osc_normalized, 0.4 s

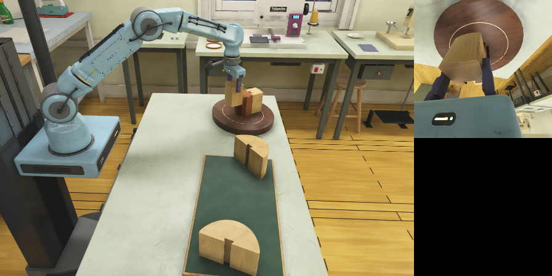R 660 251 1015, 0 0 -100, -49 87 0, 57. Base. Camera 619 -940 1558, -4 82 -57, 100 5 0

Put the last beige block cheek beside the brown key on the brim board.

[0.002, 0.002, -0.284, 0.000, 0.000, 0.000, -0.33, 0.000, 0.000, 0.000]
